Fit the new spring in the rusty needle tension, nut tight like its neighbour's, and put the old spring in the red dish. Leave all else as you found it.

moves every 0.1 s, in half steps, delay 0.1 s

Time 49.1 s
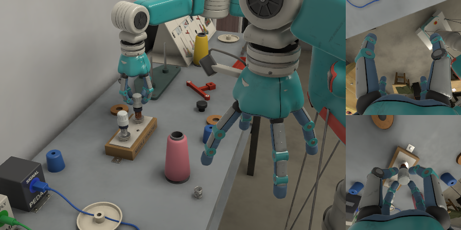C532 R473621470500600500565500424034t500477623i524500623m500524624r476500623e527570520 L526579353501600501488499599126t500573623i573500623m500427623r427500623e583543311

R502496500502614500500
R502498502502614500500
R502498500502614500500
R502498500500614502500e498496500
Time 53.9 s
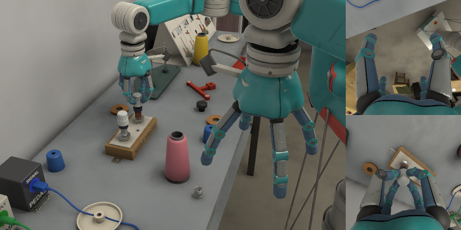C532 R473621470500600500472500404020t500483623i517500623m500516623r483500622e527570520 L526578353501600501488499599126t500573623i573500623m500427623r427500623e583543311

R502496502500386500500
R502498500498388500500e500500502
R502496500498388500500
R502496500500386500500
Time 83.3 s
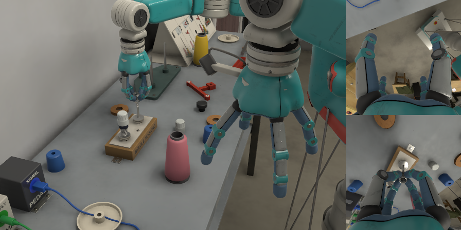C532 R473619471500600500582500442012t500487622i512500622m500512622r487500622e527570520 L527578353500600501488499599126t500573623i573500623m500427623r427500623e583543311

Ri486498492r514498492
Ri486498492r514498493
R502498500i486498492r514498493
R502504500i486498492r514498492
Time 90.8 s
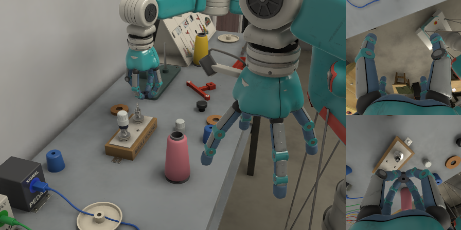C532 R476616468500600500592500461018t500485622i516500621m500516622r484500622e527569520 L526579353501600501488499599126t500573623i573500623m500427623r427500623e583543311

R480528516500490502500
R492526508500492502500
hold
R500500500
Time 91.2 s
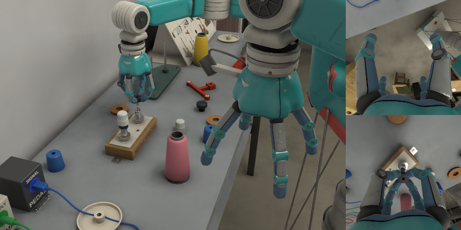C532 R473621471500600500594500466018t500485622i516500621m500516622r484500622e527572520 L526579353501600501488499599126t500573623i573500623m500427623r427500623e583543311

hold
hold
R502500500
R502504500
R502506498
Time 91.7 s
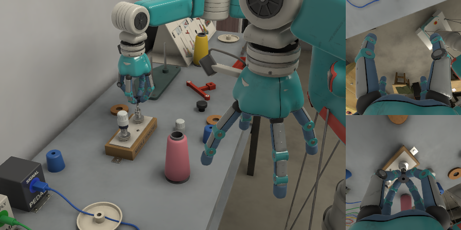C532 R473621470500600500594500465018t500485622i516500621m500516622r484500622e527572520 L526578353500600501488499599126t500573623i573500623m500427623r427500623e583543311

R502504500
R502504500
R502506500
hold
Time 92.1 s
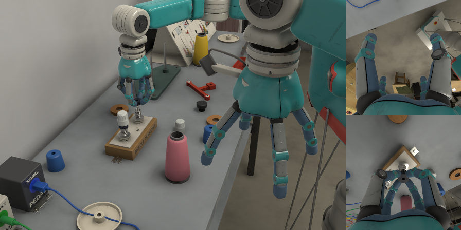C532 R473623470500600500594500465018t500485622i516500621m500516622r484500622e527573520 L526578353501600501488499599126t500573623i573500623m500427623r427500623e583543311

hold
R502496500500498500500
hold
hold
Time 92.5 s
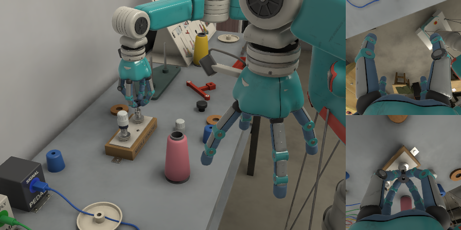C532 R473623470500600500594500466018t500485622i516500621m500516622r484500622e527574520 L526578353501600501488499599126t500573623i573500623m500427623r427500623e583543311

R502508500
R502518500
R502520500
R502514500
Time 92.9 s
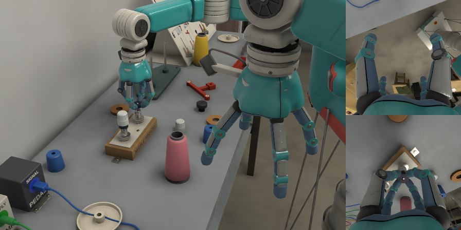C532 R473626470500600500594500466018t500485622i516500621m500516622r485500622e527575520 L526578353500600501488499599126t500573623i573500623m500427623r427500623e583543311

hold
hold
hold
Rt500505498i494500497m500493497r507500497
Rt500499500i499500500m500499500r501500500
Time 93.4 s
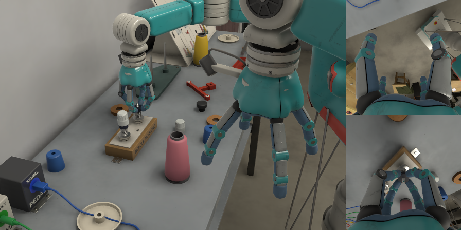C532 R473628470500600500594500466018t500484622i516500621m500516622r484500622e527576520 L526578353501600501488499599126t500573623i573500623m500427623r427500623e583543311

Rt500499500i501500500m500501500r499500500
R502496500t500497500i502500500m500503500r497500500
Rt500497500i504500500m500504500r496500500
R500492500t500493500i507500500m500507500r492500500
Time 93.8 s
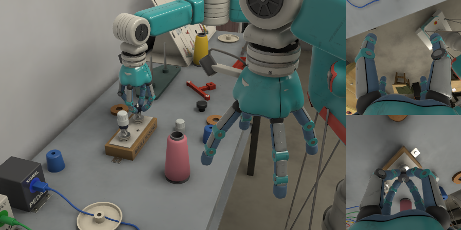C532 R473627470500600500594500466024t500481622i519500622m500519622r482500622e527576520 L526579353501600501488499599126t500573623i573500623m500427623r427500623e583543311

R500476500i507500501m500507501r493500501e500482498
R502458500t500495500
R508450502i503500501r497500501
R518450502t500498501m500502500
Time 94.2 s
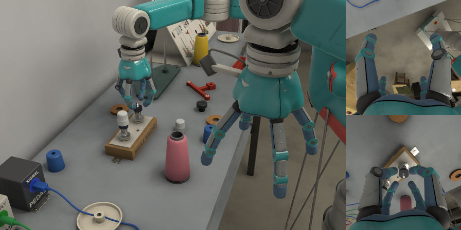C532 R473621470500600500594500466037t500475622i525500623m500525623r475500623e527571520 L526579353501600501488499599126t500573623i573500623m500427623r427500623e583543312

R534462502
R552476501i501500500r499500500
R574492505
R588504505
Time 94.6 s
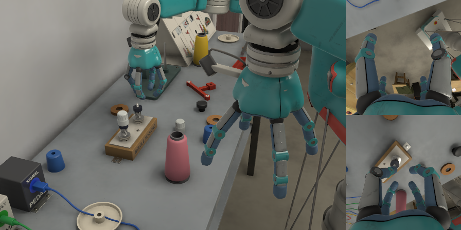C532 R484616471499600500594501466039t500474623i526500623m500526623r474500623e529569528 L526579353501600501488499599126t500573623i573500623m500427623r427500623e583543312

R584522505e515508552
R572536503e510512536
R552550501e506522522
R536556502e504528514
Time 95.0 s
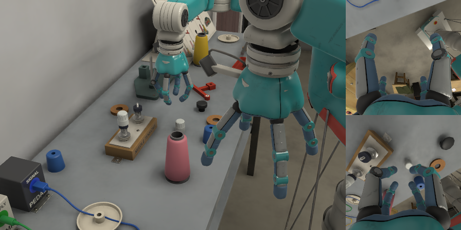C532 R499623471499600500594501466039t500474623i526500623m500526623r474500623e531572537 L526578353500600501488499599126t500573623i573500623m500427623r427500623e583543312

R522556502e502528508
R510542500
R502520500
R502504500
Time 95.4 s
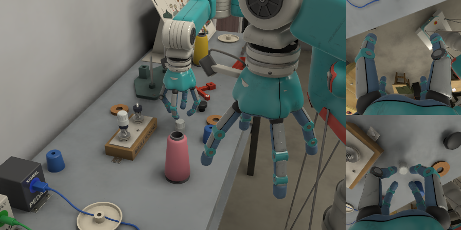C532 R501633471500600500594500466039t500474623i526500623m500526623r474500623e532576538 L526579353501600501488499599126t500573623i573500623m500427623r427500623e583543312

hold
hold
R502514500
R502530502
R502534502
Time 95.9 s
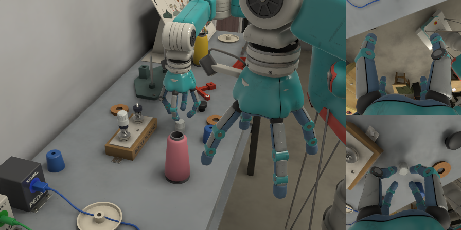C532 R501635471500600500594500466039t500474623i526500623m500526623r474500623e532578538 L526578353500600501488499599126t500573623i573500623m500427623r427500623e583543312

R500530500
R502524500
R502516500
R502508500
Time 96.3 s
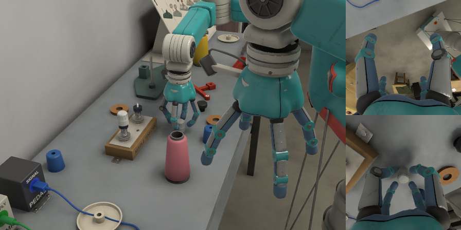C532 R501642472500600500594500466039t500474623i526500623m500526623r474500623e532581538 L526579353501600501488499599126t500573623i573500623m500427623r427500623e583543312

hold
hold
hold
Rt500506500i496500500m500495500r505500500
hold
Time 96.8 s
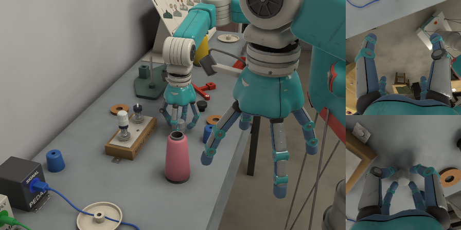C532 R501643471500600500594500466038t500475623i526500623m500525623r475500623e532582538 L526578353501600501488499599126t500573623i573500623m500427623r427500623e583543312

Rt500506500i496500500m500495500r505500500
Rt500505500i495500500m500495500r505500500
Rt500503500m500496500r504500500
Rt500502499i499500499m500498499r502500499
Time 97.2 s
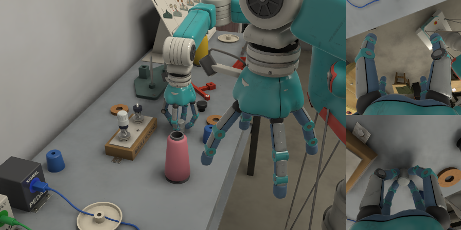C532 R501643471500600500594500466025t500482624i520500623m500520623r480500623e532582538 L526578353501600501488499599126t500573623i573500623m500427623r427500623e583543312

Rt500506497i494500497m500493497r507500497
Rt500509496i489500495m500488494r512500495
Rt500510496i488500495m500486494r512500495
Rt500512495i485500494m500483492r515500493
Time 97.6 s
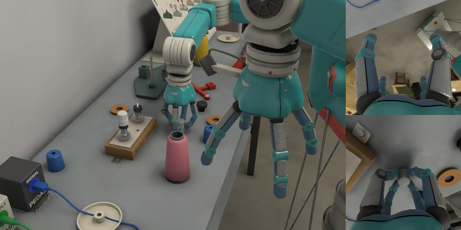C532 R501643471500600500594500466022t500483623i518500622m500518622r483500622e532582538 L526578353501600501488499599126t500573623i573500623m500427623r427500623e583543312

R502486500500492500500t500511495i486500494
R502470500500478500500t500510495i488500494m500486493r513500493
R500446500500468500500t500506497i493500497m500491496r508500496
R496424500500464500500t500505497i494500497m500492497r506500497
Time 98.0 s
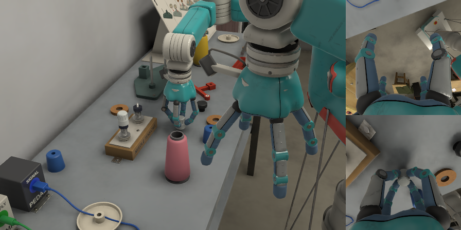C532 R501637472500600500598500479021t500484623i518500622m500518622r483500622e532579538 L526579353501600501488499599126t500573623i573500623m500427623r427500623e583543312

R490412500500462500500t500505498i495500498m500493498r505500498
R478410498500462500500
R462420498500464500500t500506497i493500497m500491496r507500497
R446434497500464500500t500506497i494500497
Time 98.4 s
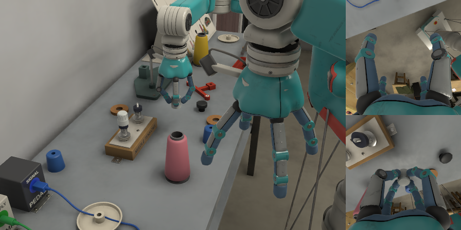C532 R496619471500600500600500507022t500483623i518500622m500519623r482500622e531571536 L527578353500600501488499599126t500573623i573500623m500427623r427500623e583543312

R432454497500462500500t500505498i494500498m500492497r506500498e490478460
R418470497500462500500e487486448
R420488497500462500500r507500497e485494440
R432506497500462500500t500506497i493500497m500491496
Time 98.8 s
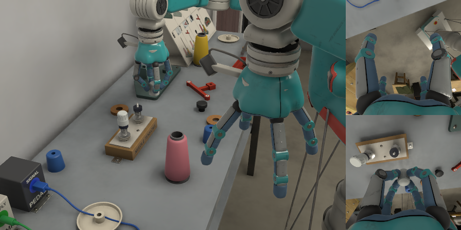C532 R480613471501600500594499534022t500483623i518500622m500518623r482500622e528568525 L526579353501600501488499599126t500573623i573500623m500427623r427500623e583543311

R454518501500462502500
R474528500500462502500
R488524500500472502500t500504498i496500498m500494497r504500498
R498512500500486502500i495500498r505500498
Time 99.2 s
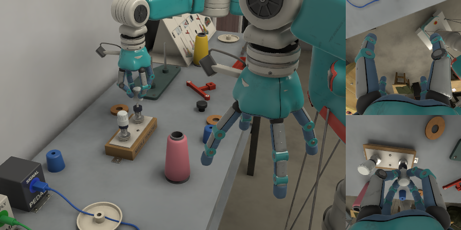C532 R473618470500600500583500556022t500483623i518500622m500518623r483500622e527570519 L526579353501600501488499599126t500573623i573500623m500427623r427500623e583543311

Rt500505498m500493497
Rt500506498i493500497m500491497r507500497
Rt500506497m500491496r508500496
Ri492500497
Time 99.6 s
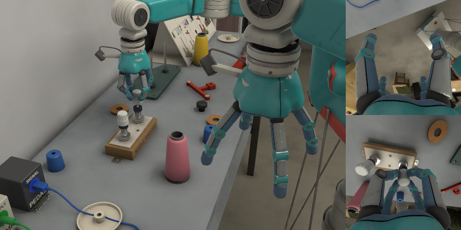C532 R473618470500600500582500558022t500483623i518500622m500518623r483500622e527571519 L526578353501600501488499599126t500573623i573500623m500427623r427500623e583543311

R502500500i493500497r507500497
R502502498
R502504498t500507497i492500496m500490496r508500497
R502504500i491500496r509500496
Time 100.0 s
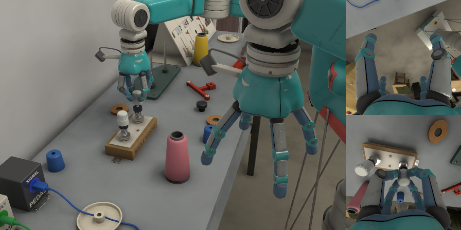C532 R473619470500600500582500558022t500483623i518500622m500518623r483500622e527571519 L526578353501600501488499599126t500573623i573500623m500427623r427500623e583543311

R502506500
R502506500m500489495
R502506500
hold
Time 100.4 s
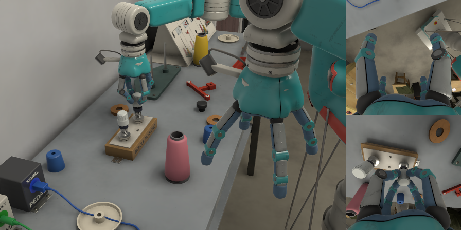C532 R473621470500600500582500558022t500483623i518500622m500518623r483500622e527572519 L526579353501600501488499599126t500573623i573500623m500427623r427500623e583543311

R502500500i491500496
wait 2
R502498500500546500500t500509496i488500494m499487494r512500495
R502500500500594500500t500510496i487500494m499485493r513500494
R502500500500612500500t500508496i489500495m499488494r511500495e498498498
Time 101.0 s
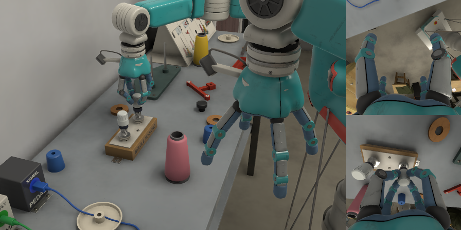C532 R473621470500600500593500538021t500483623i518500622m500518623r483500622e527573519 L526579353501600501488499599126t500573623i573500623m500427623r427500623e583543311

R502498500500612500500t500507497i491500496m499489495r509500496
R502500500500614500500i490500496
R502500500500616500500t500508496i489500494m499488494r511500495
R502500500500614500500t500509496i488500494m499487494e500496500
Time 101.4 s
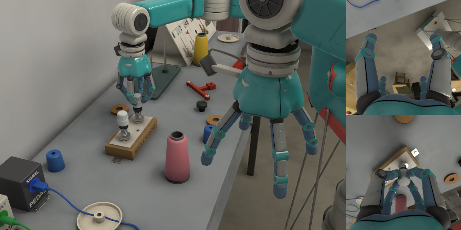C532 R473621470500600500590500457021t500483623i518500622m500518622r483500622e527572520 L526578353500600501488499599126t500573623i573500623m500427623r427500623e583543312

R502500500502612500500
R502500500502614500500r512500495
R502500500500614500500
R502500500500614500500
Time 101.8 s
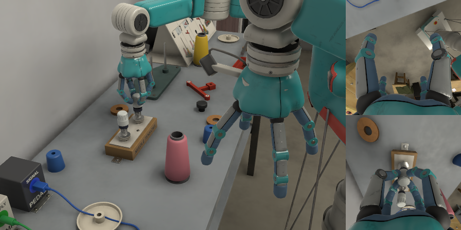C532 R473621471500600500529500404021t500483623i518500621m500518622r483500622e527572520 L527578353500600501488499599126t500573623i573500623m500427623r427500623e583543312

R502500498500614500500e502496502
R502500498500614500500
R502500498500614500500
R502500498500612500500
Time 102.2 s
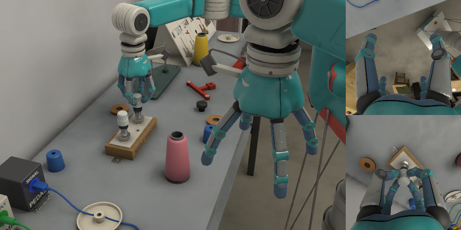C532 R473621471500600500448500415021t500483623i518500621m500518622r483500622e527572520 L527578353501600501488499599126t500573623i573500623m500427623r427500623e583543312

R500500500502614500500
R500500500500614500500e500498500
R500500500500614502500
R500500500500614502500i489500495m499488495r511500495
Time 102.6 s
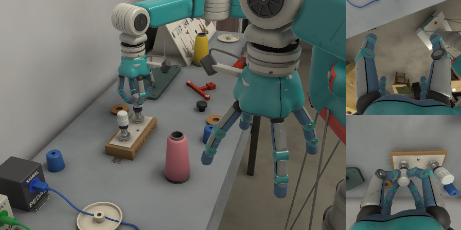C532 R473621471500600500402500481021t500483623i518500621m500518622r483500622e527571520 L527578353500600501488499599126t500573623i573500623m500427623r427500623e583543312

R500500500500614500500
R500500500500614500500e498496496
R500500500502614500500
R500500502502614502500
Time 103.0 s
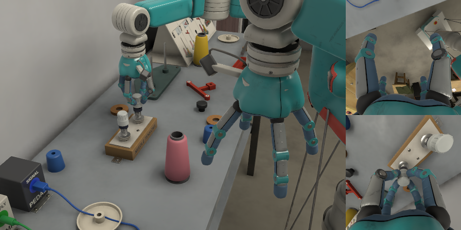C532 R473621470500600500420500560021t500483623i518500621m500518622r483500622e527571519 L527578353500600501488499599126t500573623i573500623m500427623r427500623e583543311

R500500502500616502500
R500500502500614502500e498496500
R500500502500614500500
R500500502500614500500
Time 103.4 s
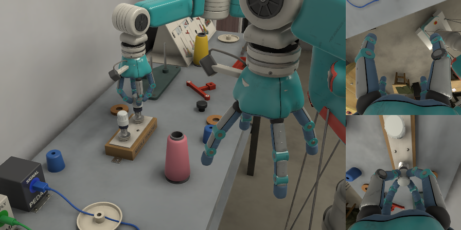C532 R473621470500600500490500600021t500483623i518500621m500518622r483500622e527571520 L527579353501600501488499599126t500573623i573500623m500427623r427500623e583543312

R500500502500608500500t500508496m499489495r510500495
R500500502502568500500i490500495m499489495
Rm499489495
Ri489500495m499488495r511500495
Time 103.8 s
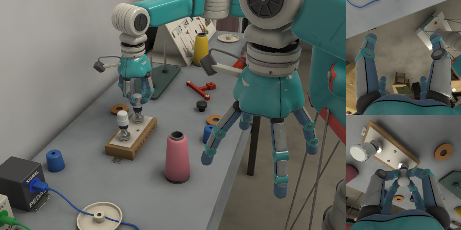C532 R473622470500600500550500587021t500484623i518500621m500518622r483500622e527571519 L527578353500600501488499599126t500573623i573500623m500427623r427500623e583543312

Rt500509496i488500495m499486494r513500494
Rt500507497i490500496m499489496r510500496
Rt500502499i497500499m500496499r503500499
R502500502500488500500t500499500i501500500m500501500r499500500
R502500502500450500500t500498500i502500500m500502500r498500500e502498504
R500500502500410500500t500497500i503500500m500503500r497500500
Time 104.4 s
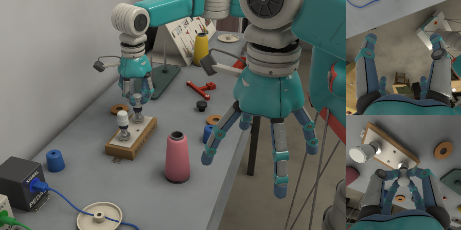C532 R473622470500600500544500590024t500482623i519500622m500519623r482500622e527571519 L527578353500600501488499599126t500573623i573500623m500427623r427500623e583543312

R500498502498388500500t500497500i503500500m500504500r496500500
R502498502498384500500t500497500
R502496502500386500500t500497500i501500500m500502500e500494500
R502496500500388500500i501500501
